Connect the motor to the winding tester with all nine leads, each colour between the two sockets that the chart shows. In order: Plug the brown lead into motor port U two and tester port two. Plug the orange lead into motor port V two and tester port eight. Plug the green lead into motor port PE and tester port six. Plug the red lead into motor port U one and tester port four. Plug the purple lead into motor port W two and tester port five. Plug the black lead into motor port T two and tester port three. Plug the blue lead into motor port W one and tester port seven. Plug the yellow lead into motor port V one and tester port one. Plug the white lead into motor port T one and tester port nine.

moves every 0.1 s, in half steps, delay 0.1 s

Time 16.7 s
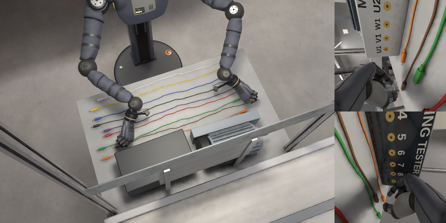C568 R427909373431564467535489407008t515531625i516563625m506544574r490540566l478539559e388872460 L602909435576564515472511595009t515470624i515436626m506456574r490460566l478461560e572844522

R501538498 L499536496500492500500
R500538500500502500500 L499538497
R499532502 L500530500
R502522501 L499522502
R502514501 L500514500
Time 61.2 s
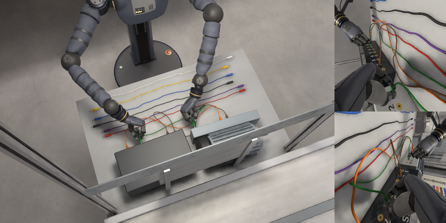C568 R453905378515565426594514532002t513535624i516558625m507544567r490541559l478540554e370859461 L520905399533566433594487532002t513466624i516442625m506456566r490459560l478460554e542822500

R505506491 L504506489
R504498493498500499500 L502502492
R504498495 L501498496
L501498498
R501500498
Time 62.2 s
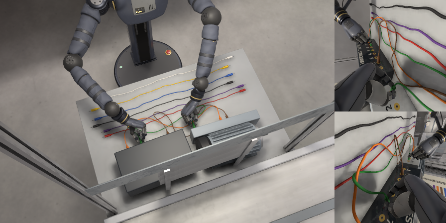C568 R454907376516563424594514531002t514535624i516558625m507544567r490541559l478540554e372861461 L521907397533569436593486533002t513466624i516442625m506456566r490459560l478460554e540825499

hold
Rt501508498i500493498 L501500498t500492498i501508498
R501500496m500501499r500501499l501500499 L501500496i501508497m500500499r500499498l500499499
R502500492t501509498i501492498m500501498r500501498l501501498 L502500494t500491498i501509497m500499498l500499498
R503500490m500500497 L503500490t501491497r500499498
R505500491t502510497i502490497m500500497r500501498 L504500489t501489497m500499498r500499498l501499498
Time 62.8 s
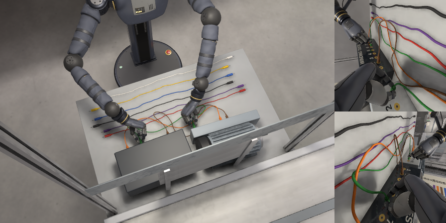C568 R454907375516563424594514531001t514535624i516558625m507544566r490542558l479541553e373861461 L521907397533569436593486533001t512466624i516443625m506456566r490458558l478459553e540826499

Rt502512496i502489496 Lt502487496i502510496
R502500494t502514495i502487495m500501499l500500499 Lt501486496i502512496m500500498
Rt501516494i502485494 Lt502484495i503514495
Rt501518493i502484493r499500499 Lt502482494i503515494
Ri503483493 Lt502481493i503517493
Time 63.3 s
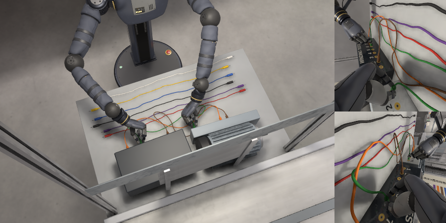C568 R454907375516563424594514531000t514536624i517557625m507545563r490543557l479541551e374862460 L521907396533569436593486533001t513465624i517443625m506455563r490457557l479458551e539826498

Ri503483493
Rt502514495i502487495 Lt501486496i500513495
Rt500504499i499495498 Lt500496499i499505498e504504501
R500502500501498498500t500499500i498501500 L499502502t500501500i499499500
R496504505504496495500t500498500i499502500 L499508508492506504500t500502500i500498500
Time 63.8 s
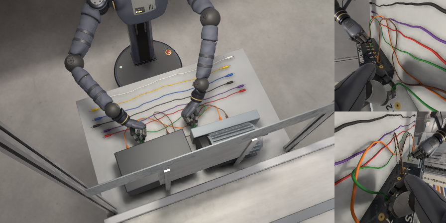C568 R454907374516563424594514531001t513536624i517557625m507545563r489543556l478541551e374861460 L521906396533569436593486533001t512465624i518443625m506455563r490457557l479458551e540826498

R492506512504494493500t500498500i499502500 L500510515484512505500t500503500i500497500
R493504517505496491500 L500508519485510508500
R495500515505498491500 L499502516491504510500t501501500
R495500509502500492500 Lm500501503r500501502l500501501
Lt502500500i499499500m500501506r500500504l501503503
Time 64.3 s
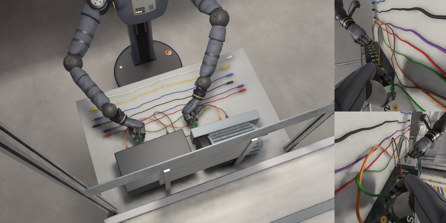C568 R453908377522564427594507535005t513533624i516559625m507545563r489543556l478541551e371864462 L521908399526564428595494529006t512468624i518440625m506455563r490457557l479458551e552834504

Rt501500500i500501500m500499503r500500502l500499501 L498500499t502500500i498499500r500502506l500502505
Ri500502500r500499504l500499503 Li499499500r500501503l500501503
Rt502499500m500499507l501497504 Li499500500m500500502r500500502l500500502
Rm500500505r500498506l501499505 Li499500500m500500502r500500502l500500502
Rr500500504 Lm500500502
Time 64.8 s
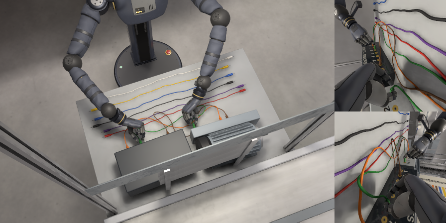C568 R453908377523564427594505535005t514533624i516561625m507544567r490542559l478540554e370865463 L520908399526564428596494529006t514468624i516438626m506456569r490459562l478461556e552834504

Rm499500502r500501503l500500503 Lm500500502r500500502l500500502
Rm499500502r500500502 Lm500500502r500500502l500500502
Rm500500502l500500502 Lm500500502
Rm500500502 Lm500500502r500501501
Rt500501500i500499500m500500503r500499502 Lt500498500i500502500m500500503r500501501l501500501
R500502500t500504500i500496500 Lt500495500i500505500m500500502
L499500502i500505500
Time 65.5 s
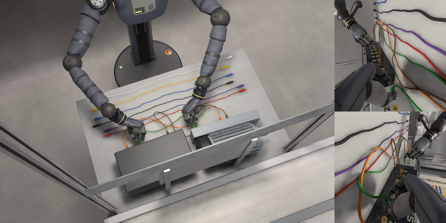C568 R453908377523564427594505535006t515532624i516561625m506544573r490541565l478539559e370865463 L520908399526564428596494529005t514468624i516439626m506456573r490459566l478461559e552834504

Rt500504500i500495500 L500498500t501495500i501506500
R501500496t500502500i500495500 L501498496t501495500i501506500
R502500492t500498500i501495500 L502498492t500499500
R504498489t500503499i501496499r500500499 L504500489t500492497i501508497m500500499r500500499l500500499
R505498485t500508497i501494497m500500498r500500498l501500499 L507500483t500485494i502514493m500500497r500500497l500500497
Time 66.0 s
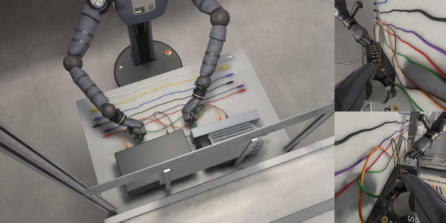C568 R453908377523564427594505535000t516534624i516556626m506544575r490540566l478539559e371865463 L520908399525564428596495529000t516463625i516445627m506456574r490460566l479461560e552834504

R504500480500500500500t499510498i500496498m500500497r500500497l501500498 L510500482t501477490i503519490
R505500478t499509498m500500497 L510500480t501477491i504521490m500500497r500500497l501500497
R507500477m500500497r500501498l500501498 L511502478m500500497r500500497l501499498
R507502477t497507498i501493498r500501498e515494492 L509504478t500479492m500500497l501499498
R504504480 L509504480m500500497r500500497l500500498
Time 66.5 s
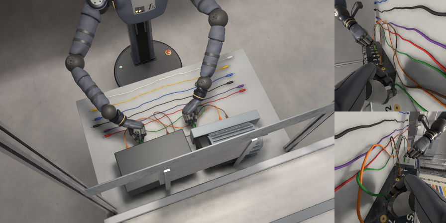C568 R454907375524564427594505535000t517536624i516556626m506544571r490540563l479539557e374865462 L521907397525564428596495529000t517461624i518445625m506456570r491460562l479460556e550835503

hold
Lm500500497r499500497l500500498
hold
Lm500500497r500499498l500499498
Rt496506498i501493498
R501502490t498503499i500497499 L506502489t500483493i502517493m500500499r500499500l500499500
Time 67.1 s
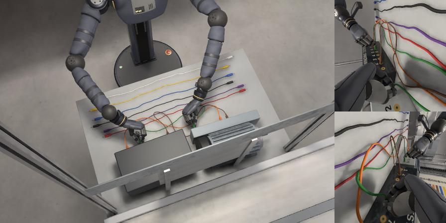C568 R454907375524565427593505535000t518536624i516556626m506544570r490541562l478540556e375865461 L521907396525565428596495528000t517462624i517446625m506456565r490459558l479460552e550835502

R498502499t500499500i500501500 L502502501t499494497i500505497m500499503r500501504l500500502
R496498507t500498500i500502500 L499496508t499505500i499495500m500500504l500501504
R495490515t501497500i500503500 L498488514t499507500i499492500m500500509r500501507
R493476521t500496500i499504500 L493474521t499508501i499492501
R491462522t499498500i499505500m500500501r500500501l500500501 L493462523t499505500i499495500r500499503l500500502
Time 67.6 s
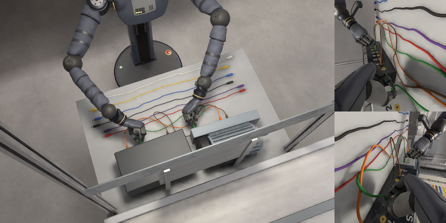C568 R453906377523564427594505535003t518533624i516559626m506544570r490541562l478540556e371864462 L521906398526564428596494529004t515467624i516440625m506456571r490460563l478460556e552833504

R493468515t498499500m500500502r500500502l500500502 L495468517t500501500m500500502r500500502
R498486506m500500502l500499503 Lr500500501l500500502
Rm500500502r500500502l501499502 Ll500500502
Rt499500500m500500502
Rr500500502 Ll501501502
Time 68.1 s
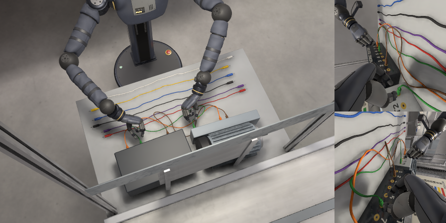C568 R452901380523564427594505535007t516531624i515563626m506544573r490541565l479539559e367861463 L520901401526564428596495529008t515469624i515437625m507456574r490460566l478460558e553827506

Rr500499501
L497498501
R499500502 L497498501
hold
L500498500
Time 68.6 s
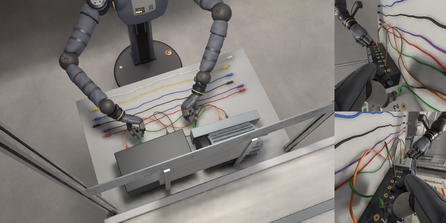C568 R452901380524564427594505535007t515531624i515563626m506544574r490540566l479539559e367861463 L519901401526564428596494529008t515469624i515437625m507456574r490460566l479461560e553827506

R499498502l500500501
hold
R496498501500504500500t500499500 L505498504499496502500t500501500
R484492503500514500500 L520490517499488502500
R475486507499526497500 L537484529497478501500
R471482512497534497500 L547482536496468501500e519462525
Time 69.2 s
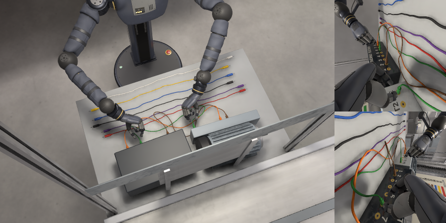C568 R450901380520564426595505531008t515531624i515563626m506544574r490540566l479539560e365860464 L521900402528564429594495533008t515470624i515437625m507456574r490460566l479461560e554825507

R471486512497536495500 L553486540497462501500
R472492510499538496500 L553488540497460503500
R472496508499540496500 L555496538495460503500e523484526
R471496506497540495500 L555500538496460501500e533506527
R471496506497540495500 L557500539497460501500e539520529
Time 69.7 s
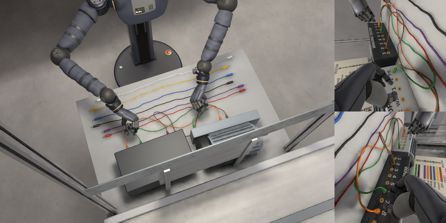C568 R442898382497563422600502498008t515530624i515563626m506544574r490540566l479539560e357856467 L535897413549563439579499562009t515470624i515437625m507456574r490460566l479461560e560817514

R469498505497540495500 L555502538497460501500e539528529
R467500504497540497500 L555502538497462501500e539538529
R467502504499540497500 L555502538496462501500e535538528
R469500505499540496500 L557502539496460501500e535542530
R471500506497540495500 L558502537497460501500e526538523
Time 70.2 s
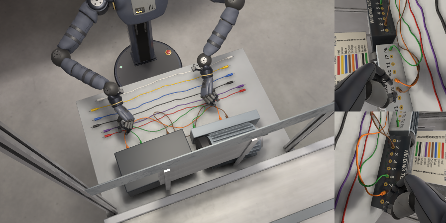C568 R432898384472562427593498463008t515530624i515563626m506544574r490540566l479539560e356862470 L551897424566562458552502586009t515470624i515437625m507456574r490460566l479461560e570825522

R471500506497540497500 L558502537497460501500e517522518
R469504505499540497500 L556500536496460501500e508510509
R468504502499540497500 L556500536496460501500e509506511
R470508503499540497500 L556500536495460503500e505504506
R472512504499540497500 L558504537497460503500
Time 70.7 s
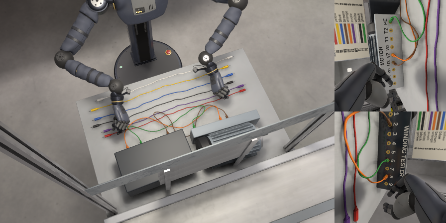C568 R423898386450562440573494432008t515530624i515563626m506544574r490540566l479539560e359866469 L567897435576562482518506598009t515470624i515437625m507456574r490460566l479461560e575831527

R474514502497538497500 L558510535497462501500
R472518502497538497500 L556520535497462501500
R477524501499540497500e533514489 L551532531496460501500
R479530500499536497500e531512489 L545540529496464501500
R483536501498522499500 L535542522498478499500
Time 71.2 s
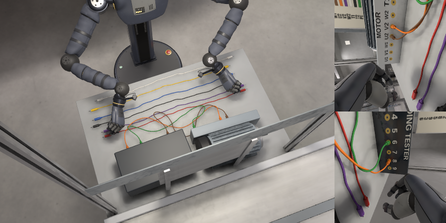C568 R415903387434564461544490411008t515530624i515563626m506544574r490540566l479539560e366871467 L582902445577564508481510598009t515470624i515437625m507456574r490460566l479461560e576835528

R484536503500508500500 L524536516500492500500
R488520505 L512518510
R493506502 L503504505
hold
hold
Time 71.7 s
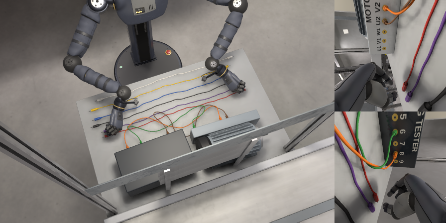C568 R412909388430564467535489407008t515530624i515563626m506544574r490540566l479539560e368873467 L587909449575564515472511595009t515470624i515437625m507456574r490460566l479461560e576839528

hold
hold
R502500501 L502500501
R503500499 L503500499
Le495492494
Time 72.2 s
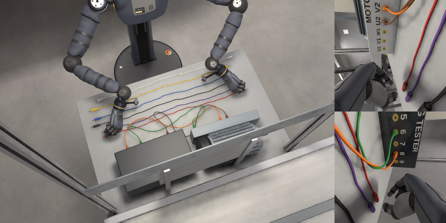C568 R412909388430564467535490407008t515530624i515563626m506544574r490540566l479539560e368873467 L587909449575564515472511595009t515470624i515437625m507456574r490460566l479461560e576839528

hold
hold
R497514497 L498516499500496500500
R499530497 L499534497500494500500
R501538498 L497542495e493532487
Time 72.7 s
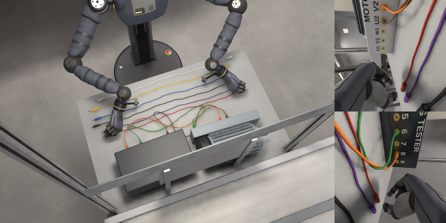C568 R412911387430564467535490407008t515530624i515563626m506544574r490540566l479539560e368874467 L587911449575564516470511595009t515470624i515437625m507456574r490460566l479461560e576839527

R501534498e503508503 L499534496e499536497
R500526500e506508502 L499528502
R502518501 L501520503
R499512502
L500506500
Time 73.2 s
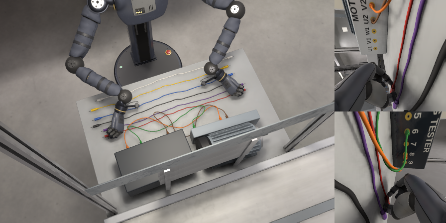C568 R412918387430564467535489407008t514531624i515563626m506544574r490540566l479539560e369877468 L587918449575564517469511595008t512469624i515437625m507456574r490460566l479461560e574846525

Lt503501501
Lt504501501
Rt503498501 Lt505501501
hold
Rt502504501i500494500 Lt504496500i501504500
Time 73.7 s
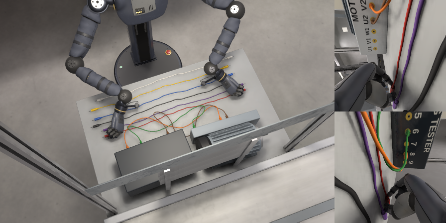C568 R412918387430564467535489407007t513531624i515563626m506544574r490540566l479539560e369877468 L587918449575564517469511595007t512469624i515437625m507456574r490460566l479461560e574846525

Rt502504500i501494500 Lt503495500
Rt502505500i501494500
Rt502506500 Lt503495500i500504500
Rt503505499i501495498l500500499 Lt503499500i499500500
Rt503509497i501490496m500499497r500501498l500500497 Lt503495499i500504499m500500499r500500499l500500499
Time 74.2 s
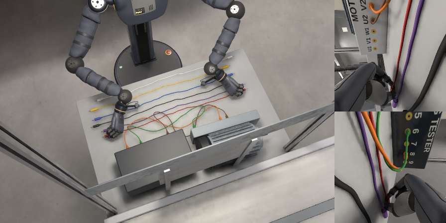C568 R412918387430564467535489407002t513534625i516559626m506544574r490540566l479539560e369877468 L587918449575564517469511595003t512466624i516441626m507456574r490460566l479461560e574846525

Ri501489496m500500497r500500497l501500497 Lt504491497i501507497m500500497r500500497l500500497
Rt503510497m500500497r500500497 Ll501500497
R500500500m500500497r500500497l501501497 L500500500t504491498i501508498m500500497r500500497
R500492500m500500497r500500497 L500492500m500500497r500500497l501500497
R501480498t503509498i501492498m500500497r500500497l500500498 L500480500t503493498i501506498m500500497
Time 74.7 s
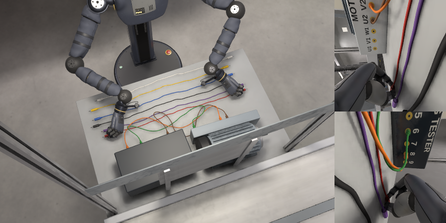C568 R412918387430564467535490407001t513535624i516557625m506544570r490540562l479540556e369877468 L587918449575564517469511595001t512464624i516441625m507456571r491460563l480461557e574846525

R498466499t503506499i501495499m500500497r500500497l500500498 L500466500t502496499i501504499m500500497r500500497
R499464502t502506499m500500497r500501498l500501498 L500464500t501496499m500500497r499499498l500499499
R500478500m500500499r500502499l500501500
Rm500500501r500501501 L500494500t500496499i500504499m500500499r499498500l499499500
hold
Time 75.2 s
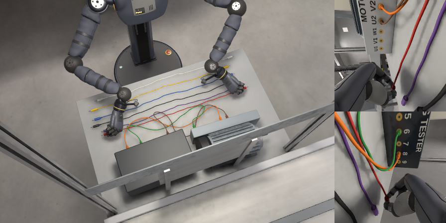C568 R412912387430564467535490407002t514534625i516558626m506544566r490541559l479541553e368875467 L587912449575564517470511595002t514465624i516441625m507456567r490460559l479460554e576843526

R500500500
hold
hold
Re500502500 Le507528513
Le512552523
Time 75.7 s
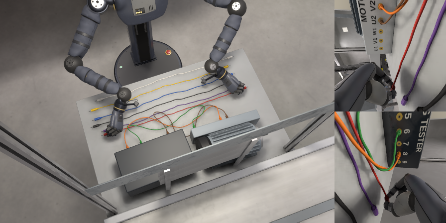C568 R412912387430564467535490407002t514534625i516558626m506544567r490541560l478541554e368875467 L587912448575564517470511595002t514465624i516441625m507456567r490459560l478460554e576843526

Lt500495498i501505498m500500501l501500500e511556524
Le506554521
Le502558520
Rt500506498 Lt500495499i500503499e500552519
Le496554518
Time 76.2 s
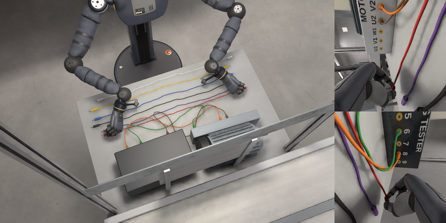C568 R412912387430564467535490407002t514534625i516558626m506544567r490541560l478541554e368875467 L587912448575564517469510595002t513466624i516442625m507456568r490459560l479460555e578857532

Le495552517
Le491554516
Le487556515
Le483556514
Le481554513
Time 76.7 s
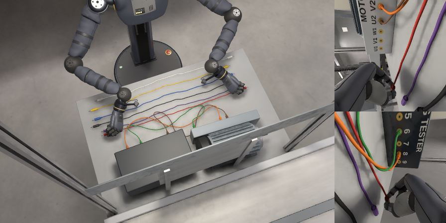C568 R412912387430564467535490407002t513534625i516558626m506544567r490541560l478541554e368875467 L587912449575564517469510595002t513465624i516441625m507456568r490459560l479460555e576871537

Le477554512
Le474554509
Le470554507
Le467554506
L500498500e463552505
